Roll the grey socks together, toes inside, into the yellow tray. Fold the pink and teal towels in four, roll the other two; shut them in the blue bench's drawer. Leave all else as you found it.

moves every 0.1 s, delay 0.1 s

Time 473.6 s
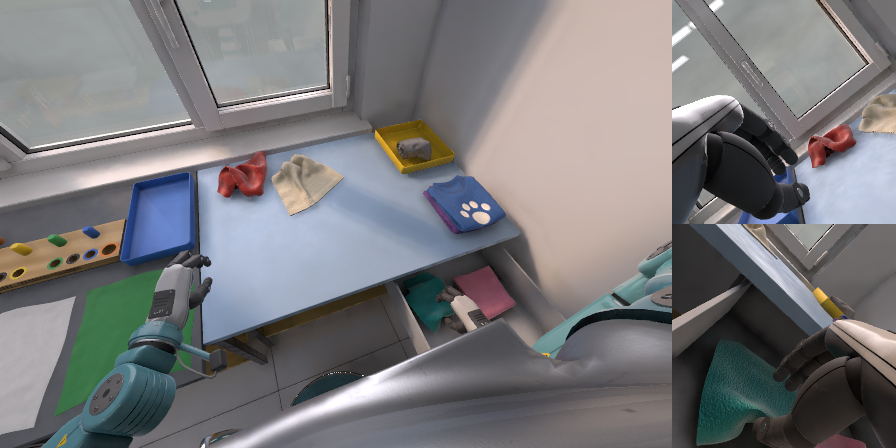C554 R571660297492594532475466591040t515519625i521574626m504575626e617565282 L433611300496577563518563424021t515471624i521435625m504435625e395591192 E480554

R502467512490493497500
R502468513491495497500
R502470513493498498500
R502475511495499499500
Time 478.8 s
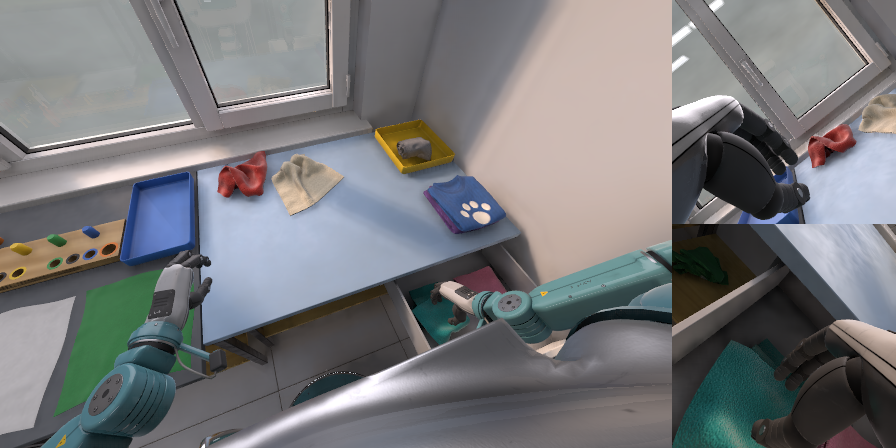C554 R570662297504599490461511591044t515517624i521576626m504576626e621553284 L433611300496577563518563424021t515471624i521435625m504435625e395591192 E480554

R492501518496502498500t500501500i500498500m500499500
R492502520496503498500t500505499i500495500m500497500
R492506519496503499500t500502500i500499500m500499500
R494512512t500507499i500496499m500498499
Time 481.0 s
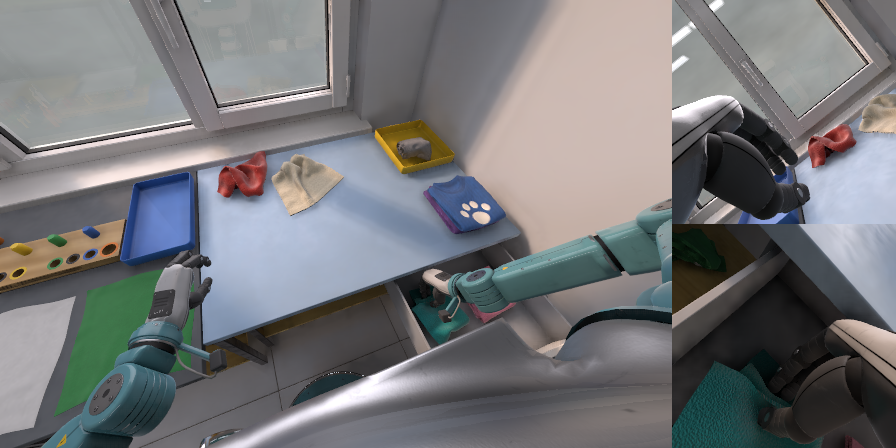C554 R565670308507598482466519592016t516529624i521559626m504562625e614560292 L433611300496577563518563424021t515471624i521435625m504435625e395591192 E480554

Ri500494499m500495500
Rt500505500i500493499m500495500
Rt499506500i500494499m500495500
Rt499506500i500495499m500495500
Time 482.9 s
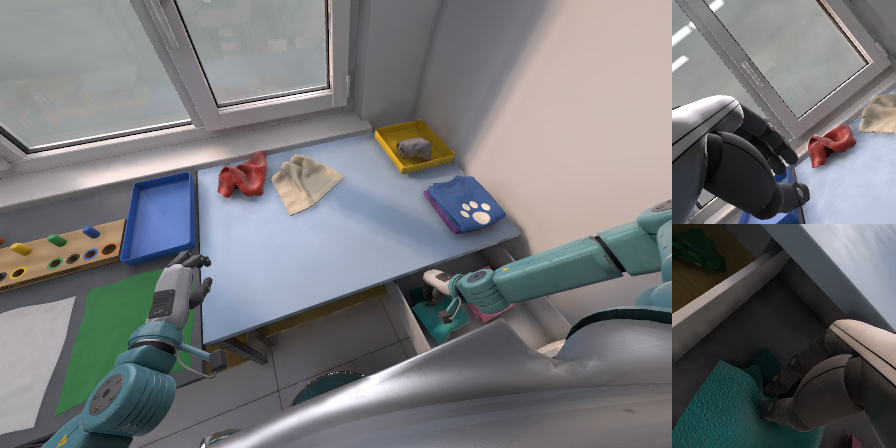C554 R566670307507598482466519592001t516535626i522551626m504551626e614560291 L433611300496577563518563424021t515471624i521435625m504435625e395591192 E480554

R501501499
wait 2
R500501499
hold
R500501499
hold
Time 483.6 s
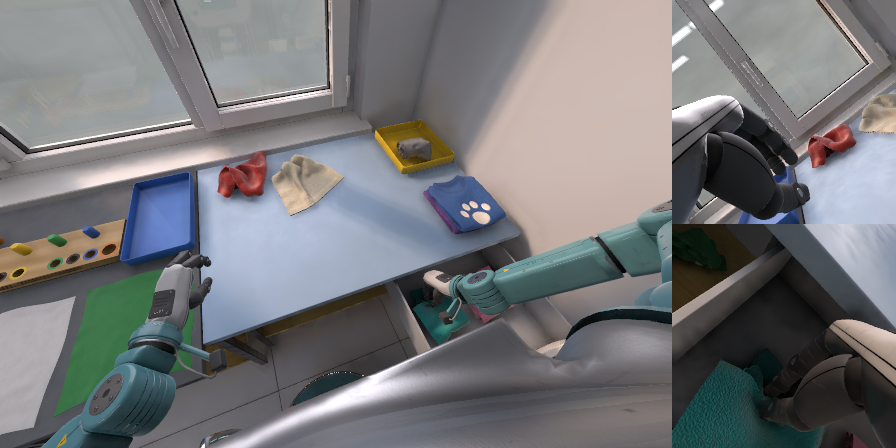C554 R566670307507598482466519592001t516535626i522551626m504551626e614560291 L433611300496577563518563424021t515471624i521435625m504435625e395591192 E480554

hold
R501497498501500501500
R502492496502500501500
R502487494503500501500
R502483493504500502500
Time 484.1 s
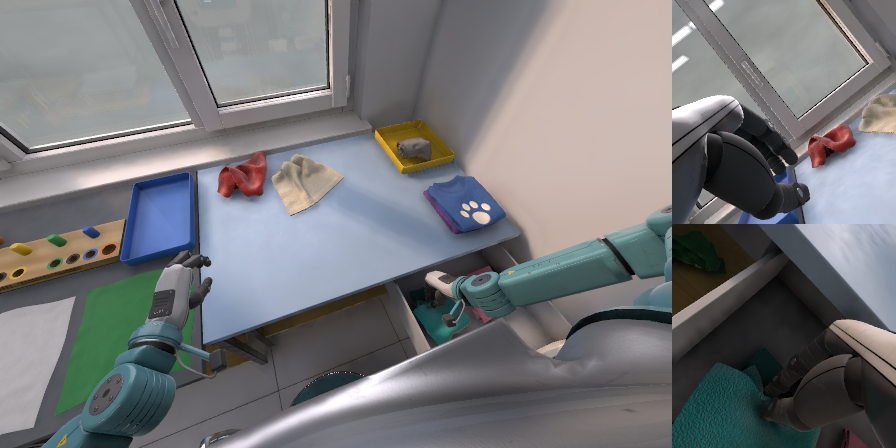C554 R566668306506598484466517592001t516535626i522551626m504551626e615559290 L433611300496577563518563424021t515471624i521435625m504435625e395591192 E480554

R502481492505500502500
R503481491505500502500
R503482491505500502500
R504482490505500502500
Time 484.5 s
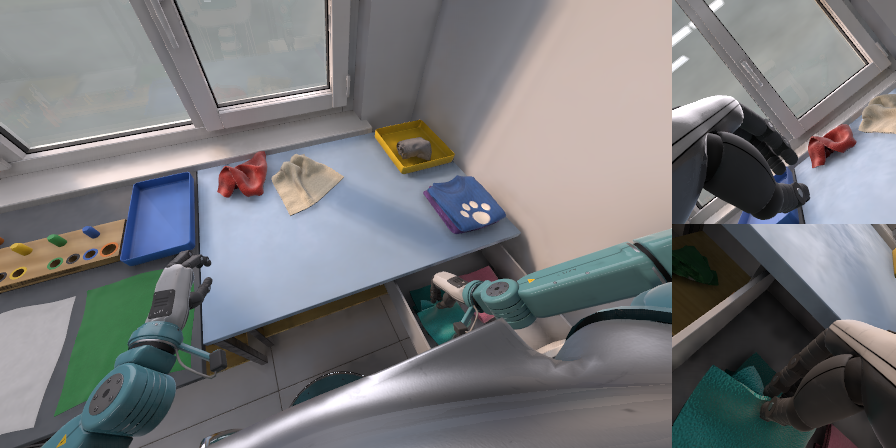C554 R567661303503599490466511593001t516535626i522551626m504551626e619554286 L433611300496577563518563424021t515471624i521435625m504435625e395591192 E480554

R504483490505500502500
R504484489505500502500
R503487491504500501500
R502490494503500501500
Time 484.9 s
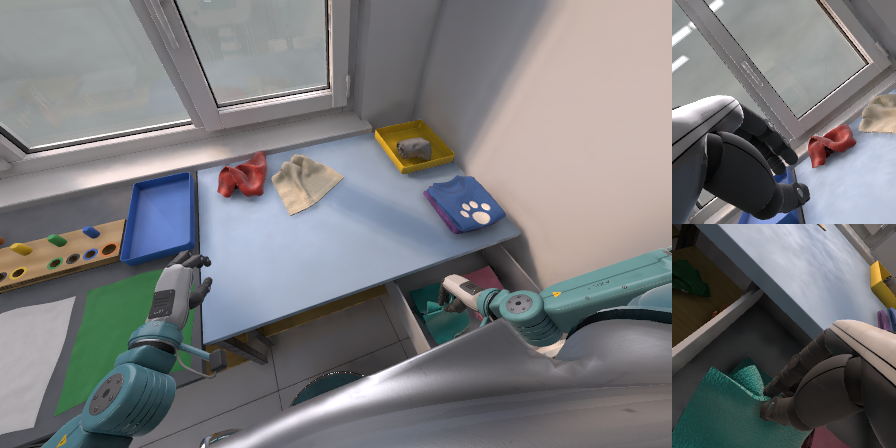C554 R569653298501600498466502594001t516535626i522551626m504552626e623549282 L433611300496577563518563424021t515471624i521435625m504435625e395591192 E480554

R501495497
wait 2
R500500500
hold
R500498500 L500498500
R500493500e501494497 L500493500e511501493
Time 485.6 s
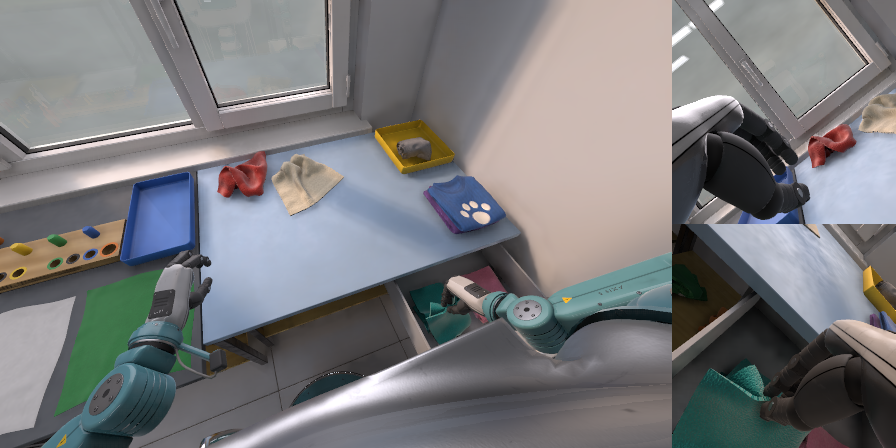C554 R569651297500600500466500594001t516535626i522551626m504552626e624547280 L433611300496577563518563424021t515471624i521435625m504435625e395591192 E480554

R500486500e502487494 L500485500e521498488
R501479500e503481492 L500478499e524493487
R500474500e504476491 L500474499e521490490
R500474500e503477492 L500475500e518489492
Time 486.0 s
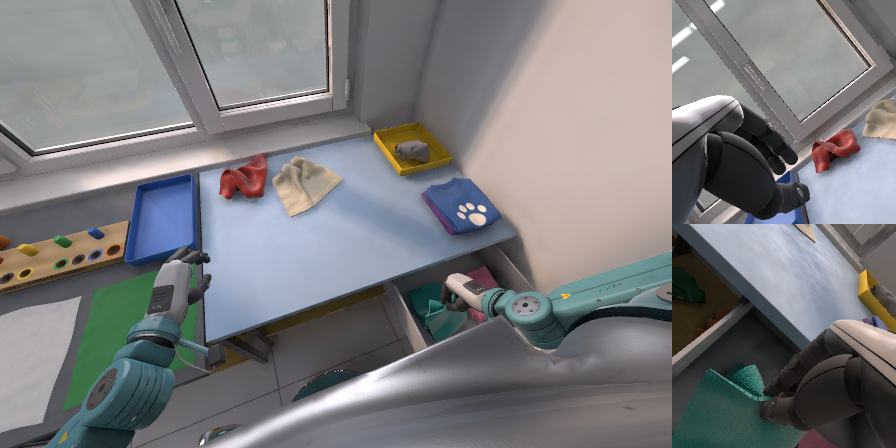C554 R568650299500600500466500594001t516535626i522551626m504552626e624547280 L432610302496577563518563424021t515471624i521435625m504435625e401594190 E480554

R500477500e502479494 L500477500e515487494
R500480500e501481495 L500480500e514486495
R500480500e501482495 L500480500e513485496
R500480500e501481495 L500480500e512485496
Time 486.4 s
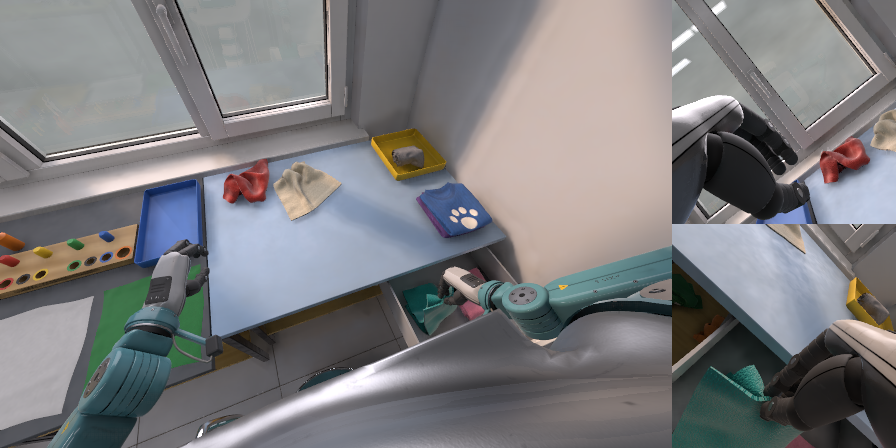C554 R567649302500600500466500594001t516535626i522551626m504552626e624546280 L431609305496577563518563424021t515471624i521435625m504435625e406598190 E480554

R500480500e501482495 L500480500e512485496
R500480500e501482495 L500481500e513485497
R500480500e501482495 L500480500e513485497
R500480500e501482495 L500481500e514485497
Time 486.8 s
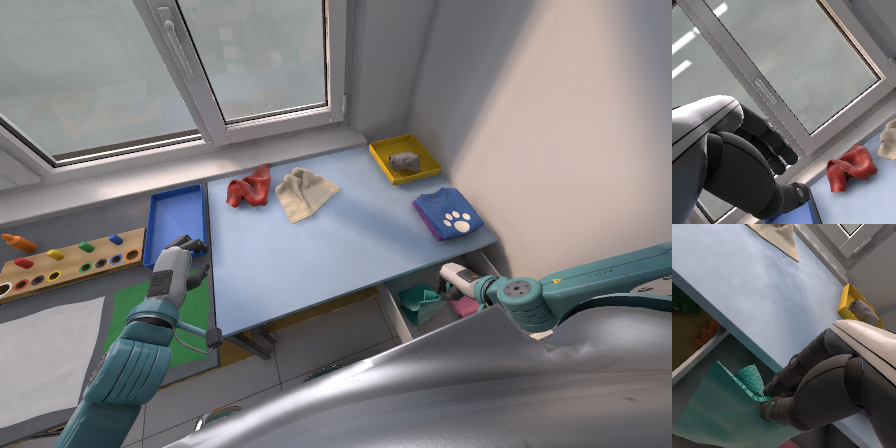C554 R566649305500600500466500594001t516535626i522551626m504552626e624546280 L430609307496577563518563424021t515471624i521435625m504435625e410599191 E480554

R500481500e501483495 L500482500e516485497
R500486500e500487494 L500486500e518485496
R500493500e500494495 L500493500e518492496
L500499500e512499498
